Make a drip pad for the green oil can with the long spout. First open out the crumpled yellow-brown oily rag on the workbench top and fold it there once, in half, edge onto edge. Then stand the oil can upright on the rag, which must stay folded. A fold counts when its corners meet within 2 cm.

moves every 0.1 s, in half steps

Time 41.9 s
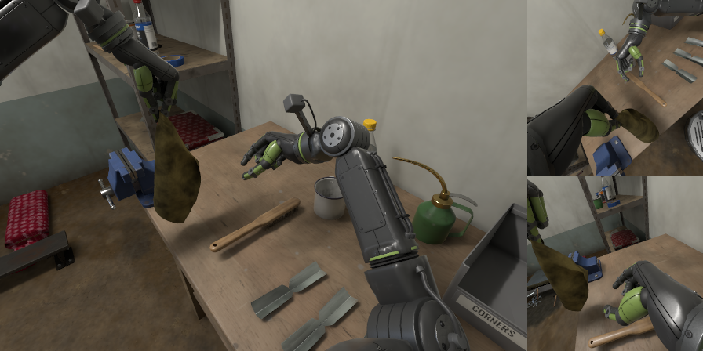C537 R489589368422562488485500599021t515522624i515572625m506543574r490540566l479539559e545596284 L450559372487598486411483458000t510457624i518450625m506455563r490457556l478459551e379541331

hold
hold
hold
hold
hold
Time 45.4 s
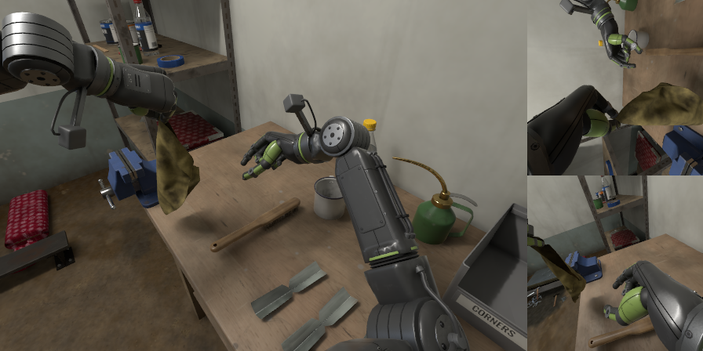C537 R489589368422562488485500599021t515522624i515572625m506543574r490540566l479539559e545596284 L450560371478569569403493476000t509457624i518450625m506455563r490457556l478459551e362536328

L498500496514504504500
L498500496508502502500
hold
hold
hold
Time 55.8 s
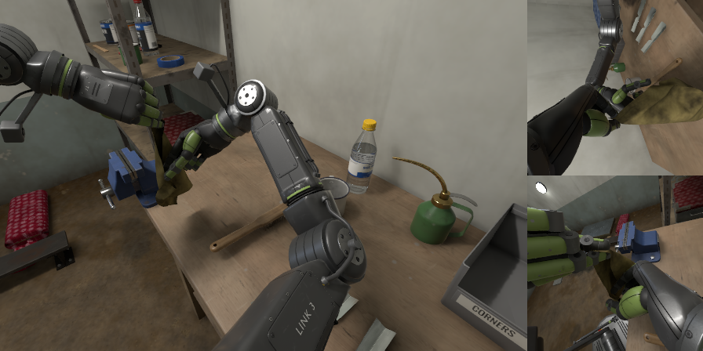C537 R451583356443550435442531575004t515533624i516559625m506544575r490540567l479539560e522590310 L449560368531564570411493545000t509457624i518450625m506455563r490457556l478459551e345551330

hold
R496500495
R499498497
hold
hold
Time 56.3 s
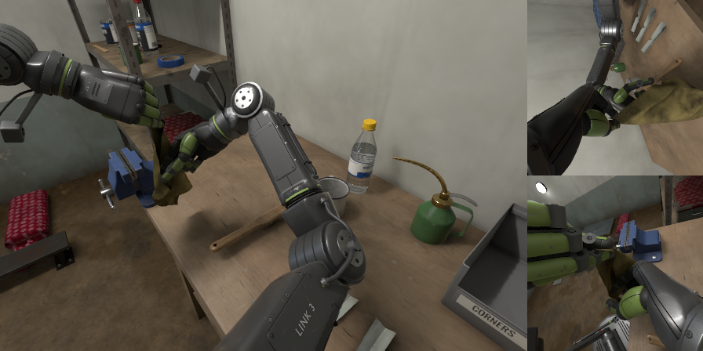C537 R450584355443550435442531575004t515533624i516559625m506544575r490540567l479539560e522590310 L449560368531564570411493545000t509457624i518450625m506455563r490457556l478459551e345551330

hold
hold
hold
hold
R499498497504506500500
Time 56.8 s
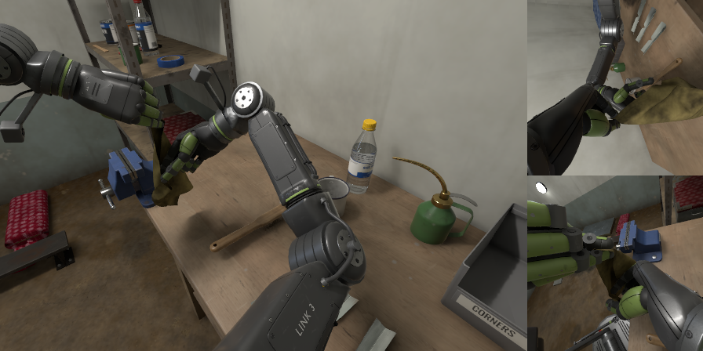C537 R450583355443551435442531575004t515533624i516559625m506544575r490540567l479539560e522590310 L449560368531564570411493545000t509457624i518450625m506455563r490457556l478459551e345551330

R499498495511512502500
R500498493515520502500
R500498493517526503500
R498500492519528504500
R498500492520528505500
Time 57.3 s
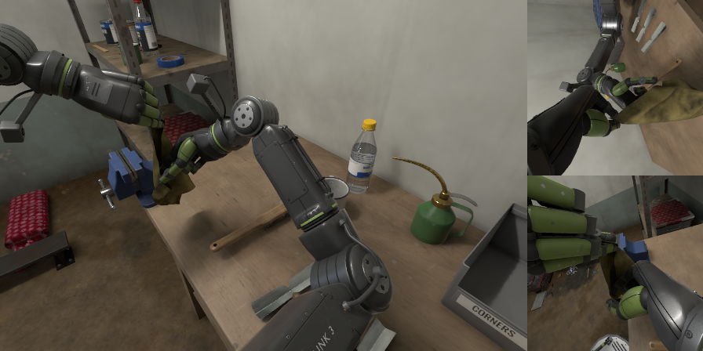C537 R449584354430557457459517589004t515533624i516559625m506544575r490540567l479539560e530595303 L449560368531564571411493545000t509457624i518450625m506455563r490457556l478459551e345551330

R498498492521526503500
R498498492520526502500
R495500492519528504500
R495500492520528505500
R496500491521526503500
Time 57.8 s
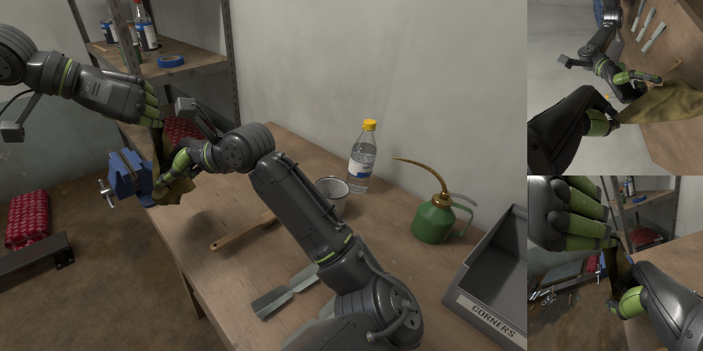C537 R448584354420559487483498598004t515533624i516559625m506544575r490540567l479539560e537599293 L449560368531564570411493545000t509457624i518450625m506455563r490457556l478459551e345551330

R495500492519526504500
R493502496512518503500
R490502497506510501500
R489502498
R488502497
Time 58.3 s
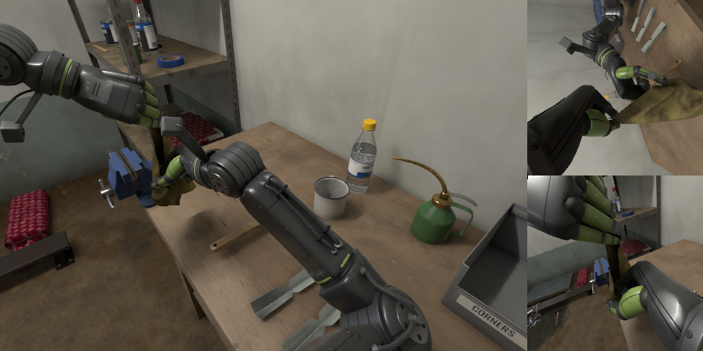C537 R446585354419558502495490599004t515533624i516559625m506544575r490540567l479539560e539601290 L449560368531564570411493545000t509457624i518450625m506455563r490457556l478459551e345551330

hold
hold
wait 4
Rt500505500i500497501
hold
Rt500505500i500496500
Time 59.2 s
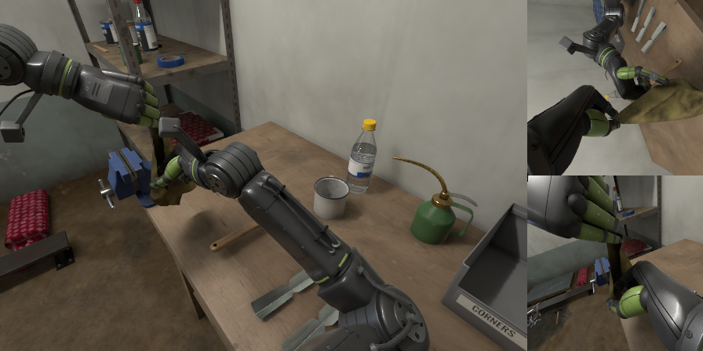C537 R446585354419558501494490599000t515536624i516558626m506544575r490540567l479539560e538602290 L449560368531564571411493545000t509457624i518450625m506455563r490457556l478459551e345551330

Rt500505500i501494500
Rt500504500i501494500
Rt500504500i501494499
Rt500506500i501493498
hold
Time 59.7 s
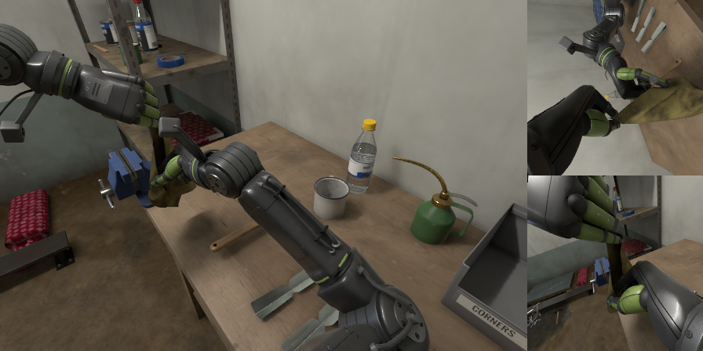C537 R446585354419558501494490599000t515539625i516554626m506544575r490540567l479539560e538602290 L449560368531564570411493545000t509457624i518450625m506455563r490457556l478459551e345551330

Ri500498499
Rt500506498i501494498m500500498r500500498l500500499
Ri501493498m500500497r500500497l500500498
Rl501500497
Rm500500498r500500498
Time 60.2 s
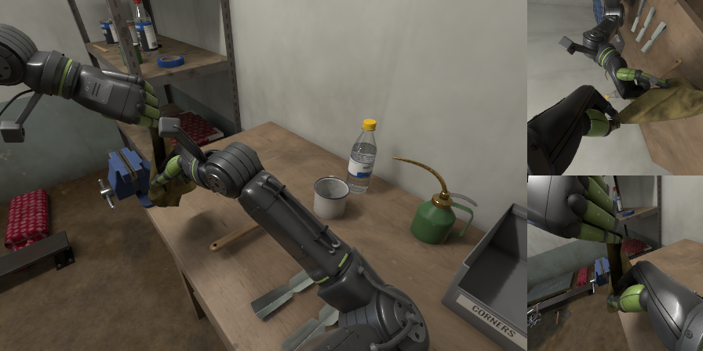C537 R446585354419558501494490599000t515540626i516554626m506544572r490540564l478539558e538602290 L449560368531564570411493545000t509457624i518450625m506455563r490457556l478459551e345551330

hold
Rm500500499l500501499
R499500497r500500499
R499504495
R497508494
R497510494
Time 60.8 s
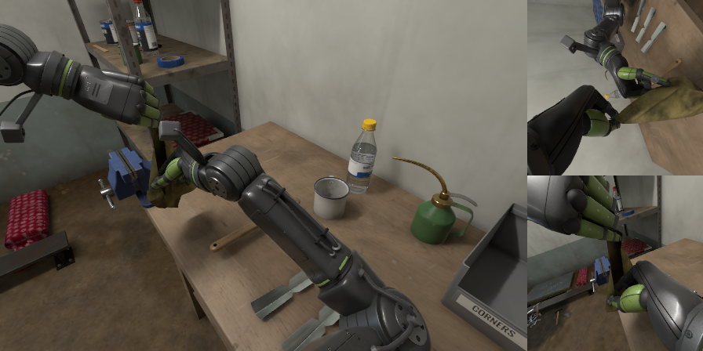C537 R446586353419558501494490599000t515540626i516554626m506544571r490540563l479540556e539602290 L449560368531564570411493546000t509457624i518450625m506455563r490457556l478459551e345551330

R499512495
R499512495501500498500
R498514492
R496516491
R496516491
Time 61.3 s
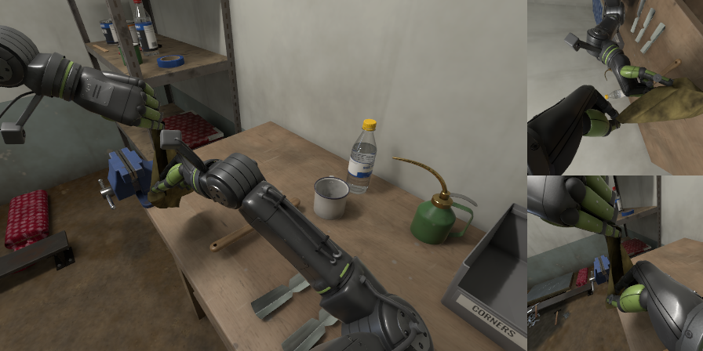C537 R446589352419558502495489599000t517542625i516555627m506544571r490540563l479540556e539604288 L449561367531564570411493546000t509457624i518450625m506455563r490457556l478459551e345551330

R495516492
R499492502500500500500m500500499 L499500497500500500500
hold
R498494499
hold
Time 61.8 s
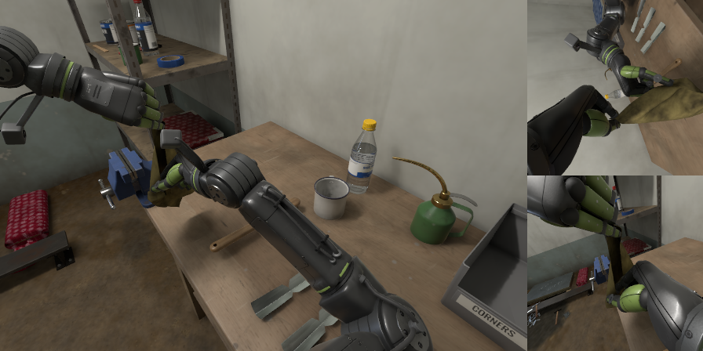C537 R446589353419558502495489599000t517542625i516555627m506544570r490540563l479540556e539604288 L449561368531564570411493545000t509457624i518450625m506455563r490457556l478459551e345551330

L498498496
hold
hold
hold
hold
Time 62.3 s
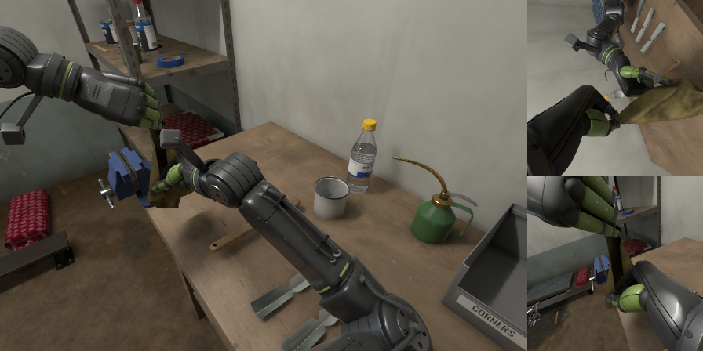C537 R446589353419558502495489599000t517542625i516555627m506544570r490540563l479540556e539604288 L449561367531564570411493545000t509457624i518450625m506455563r490457556l478459551e345551330

hold
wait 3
Rt498503499i501493498
Rt499501499i501496499m500499502r500500501l500499501
Rt498497499i500500499m500499503r500500502l500500502
Rt498495499i500502499m500500504l500500502
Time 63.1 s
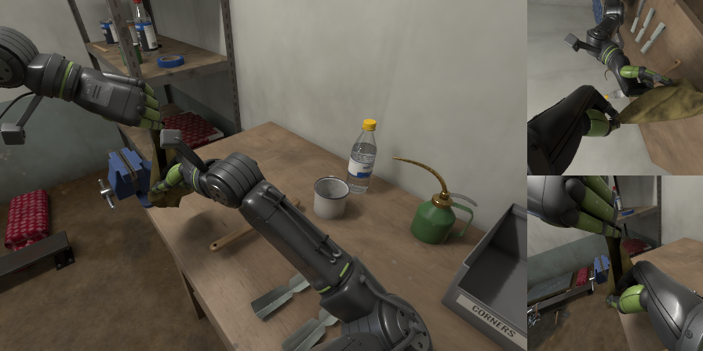C537 R446589353419558502495489599000t516540625i516555626m506543572r490540564l479540558e539604288 L449561367531564570411493545000t509457624i518450625m506455563r490457556l478459551e345551330

Rr500500502l500500502
Rt499497500r500500502
R497498498
hold
hold
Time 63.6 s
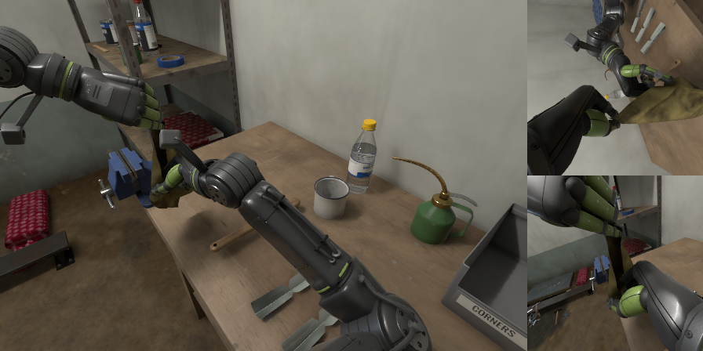C537 R445589353419558502495489599000t515536624i516557625m506544574r490540566l478539559e539604288 L449561367531564570411493545000t509457624i518450625m506455563r490457556l478459551e345551330

hold
R499502497
R500506496
R500508496
R500508496
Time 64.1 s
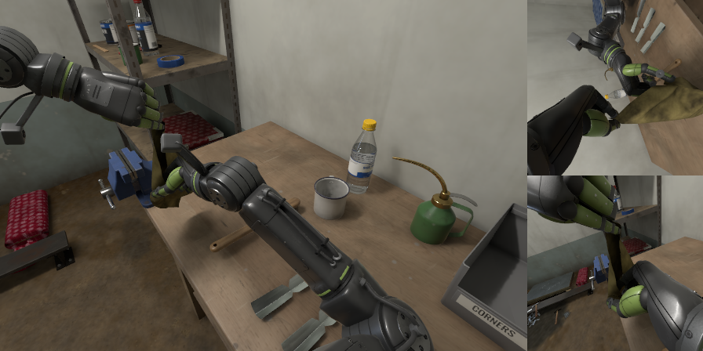C537 R446590352419558502495489599000t515536624i516557625m506544574r490540566l478539559e539604287 L449561367531564570411493545000t509457624i518450625m506455563r490457556l478459551e345551330

R499510495
R499510495
R500510496
R500508496
hold
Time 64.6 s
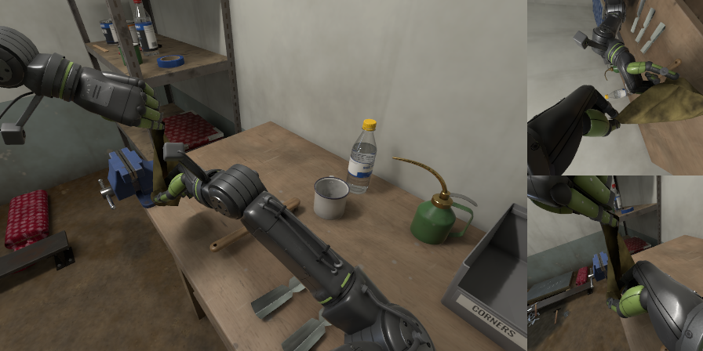C537 R446593351419558502495489599000t515536624i516557625m506544574r490540566l478539559e540606285 L449561367531564570411493545000t509457624i518450625m506455563r490457556l478459551e345551330

hold
hold
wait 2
R497492501t500497500i499503500
R496486502
R495484504t500498500
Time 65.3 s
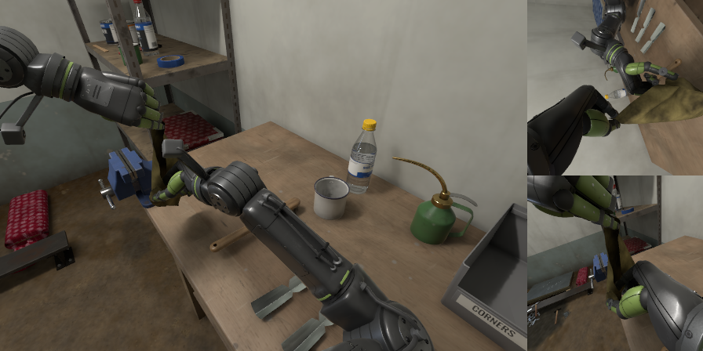C537 R446591352419558502495489599002t515534624i516559625m506544574r490540566l478539559e539605286 L449561367531564570411493545000t509457624i518450625m506455563r490457556l478459551e345551330

R497486505
R499490502i500501500
hold
hold
Rt500505500i500495500
hold
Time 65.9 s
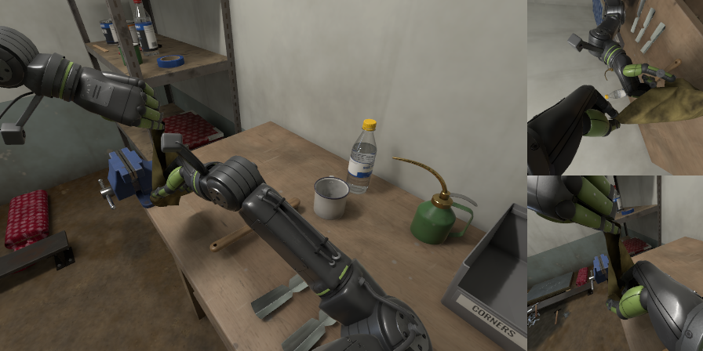C537 R446590353419558502495489599002t515535624i516559626m506544574r490540566l478539559e539604287 L449561367531564570411493546000t509457624i518450625m506455563r490457556l478459551e345551330

Rt500505500i501495500
Rt500505500i501494500
Rt500504500
Rt500505500i501494499
Rt500507499i501493498
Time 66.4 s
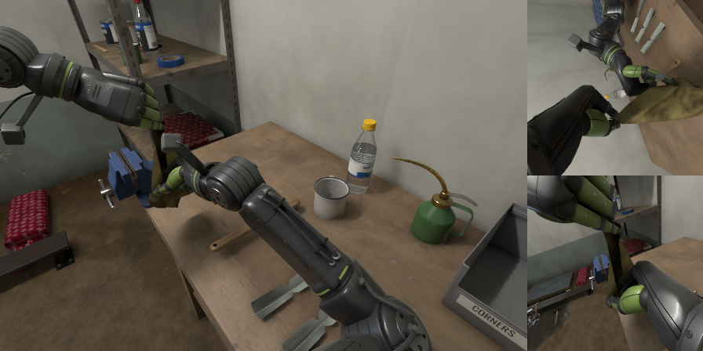C537 R446590353419558502495489599000t515539625i517554626m506544574r490540566l478539559e539604287 L449561367531564570411493545000t509457624i518450625m506455563r490457556l478459551e345551330

Rt500507499
Rt500505499i500495499
Rt501506498i501494498m500500498r500500499l501500499
Ri501493498m500500497r500500498l501500498
Rr500500497
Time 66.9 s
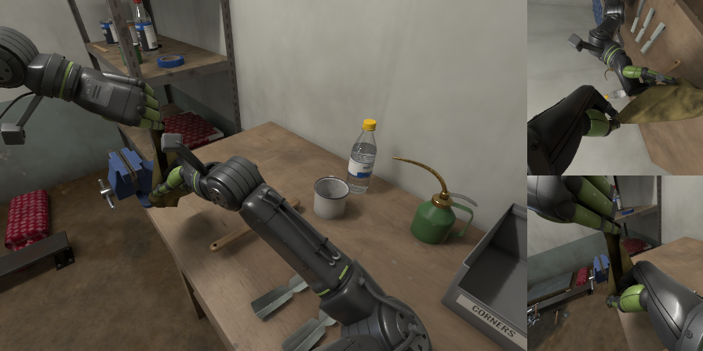C537 R446590353419558502495489599000t515539626i517552626m506544573r490540565l479539558e539604287 L449561367531564570411493545000t509457624i518450625m506455563r490457556l478459551e345551330

Rl500500498
Rm500500499
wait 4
Rt500505498i500496499
Rt500502499i500500499m500500502r500500502l500500502
Rt500499499i499503500m500500503
Ri499504500
Ri499505500m500500502r500500502l500500502
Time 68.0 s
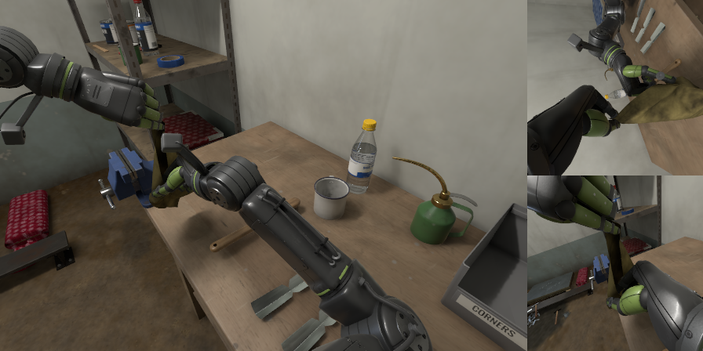C537 R446590353419558502495489599000t515537625i517552626m506544573r490540565l479539558e539604287 L449561367531564570411493545000t509457624i518450625m506455563r490457556l478459551e345551330

Rt501501499i500506499
Ri500507498
Ri499506498
Ri500502500
Ri500499501
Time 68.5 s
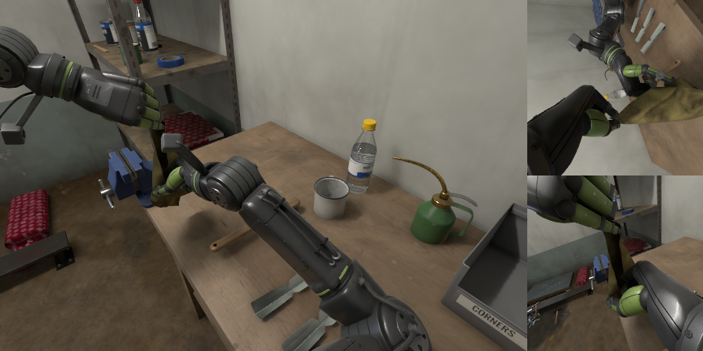C537 R446590353419558502495489599000t515538624i516559624m506544574r490540566l479539560e539604287 L449561367531564570411493545000t509457624i518450625m506455563r490457556l478459551e345551330

Ri500497501
hold
hold
hold
hold
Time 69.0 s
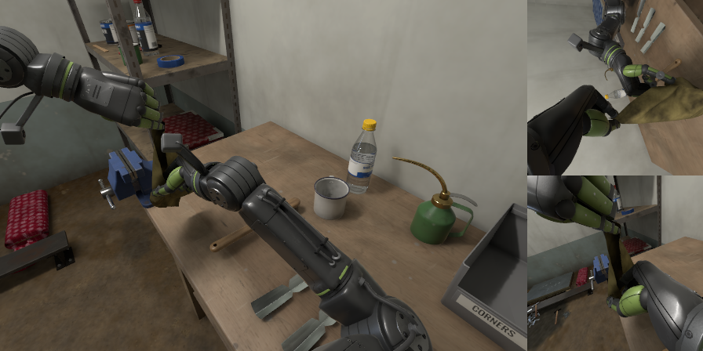C537 R446590353419558502495489599000t516538624i516556625m506544574r490540566l479539560e539604287 L449561367531564570411493545000t509457624i518450625m506455563r490457556l478459551e345551330

hold
R498500496
R498504496
R497506494
R497506494
R497506494
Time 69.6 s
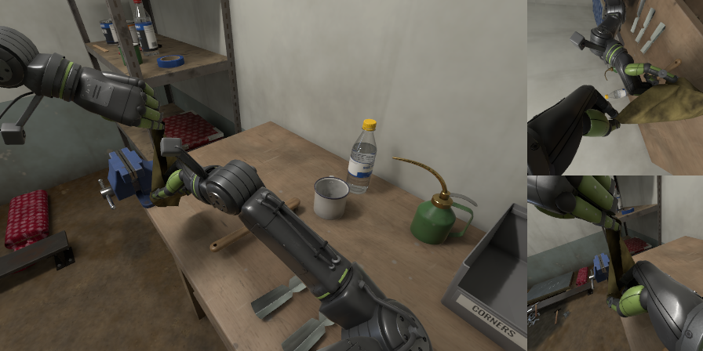C537 R445591352419558502495489599000t516538624i516556625m506544574r490540566l479539560e539605287 L449561367531564570411493545000t509457624i518450625m506455563r490457556l478459551e345551330

R497508494
R499506495
hold
hold
hold
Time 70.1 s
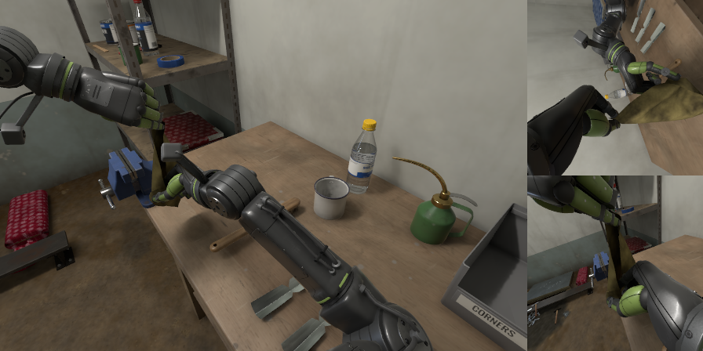C537 R445593351419558502495489599000t516538624i516556625m506544574r490540566l479539560e539606286 L449561367531564570411493545000t509457624i518450625m506455563r490457556l478459551e345551330

R498500499500498504500
R498500499499498513500
R501500498499498521500
R501500498500498523500
R501500498499498525500
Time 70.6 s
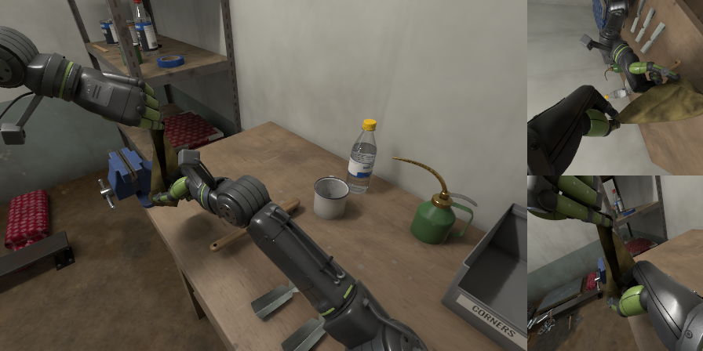C537 R445593351411545500494489599000t516538624i516556625m506544574r490540566l479539560e540610282 L449561367531564570411493546000t509457624i518450625m506455563r490457556l478459551e345551330

R500500500499498525500
R500500500499498521500
R498500499501498514500
R499498497500500507500
R499498497
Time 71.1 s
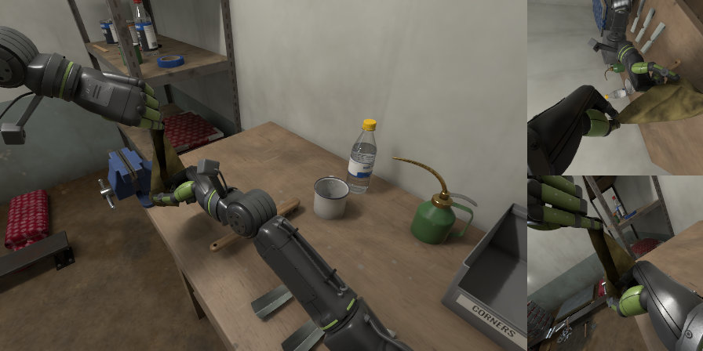C537 R445593352405532499495489599000t516538624i516556625m506544574r490540566l479539560e539614278 L449561367531564570411493545000t509457624i518450625m506455563r490457556l478459551e345551330

R498498499500500500500
Rt499503500i500496500
hold
Rt500504500i501495500
Rt500504500i501494499
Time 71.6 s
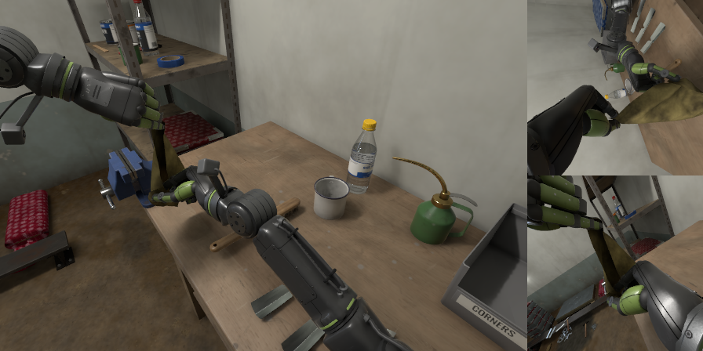C537 R445593352405532498495489599000t515539625i516554626m506544574r490540566l479539560e539614278 L449561367531564570411493545000t509457624i518450625m506455563r490457556l478459551e345551330

Rt500506500i501494498
Rt500507499i501493498
Rt500505498i501494498
Rt501509497i502490497m500500498r500500498l500500498
Rt501514495i502485495m500500497r500500497l501500497
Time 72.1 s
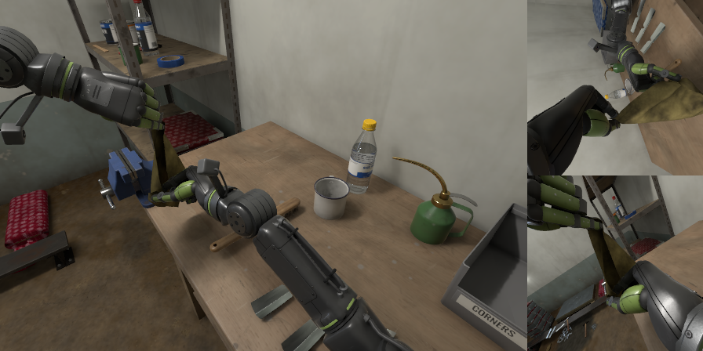C537 R445593352405532498495489599000t515538626i517552626m506544573r490540565l478539559e539614278 L449561367531564570411493546000t509457624i518450625m506455563r490457556l478459551e345551330

Rt501517494i502486495m500500497
Rm500500497r500500497l501501497
Rm500500497r500500497
Rm500500497l500500498
Rm500500497r500500497l500500498
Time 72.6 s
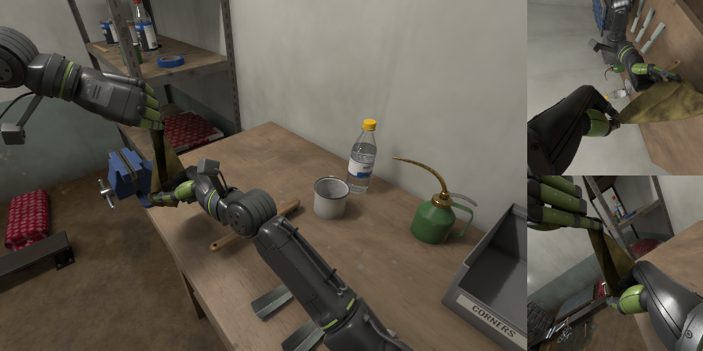C537 R445593352405532498495489599000t515538625i517551626m506544569r491540561l479540555e539614278 L449561367531564570411493545000t509457624i518450625m506455563r490457556l478459551e345551330

Rm500500497l500500498
R499498497m500500497r500500497l500501498
R503496499499500497500m500500497l500501498 L498500499496494500500
R507494500497500494500m500500497r499501498l500501498 L498502499490486497500
R512492503496502491500 L500504500487480495500
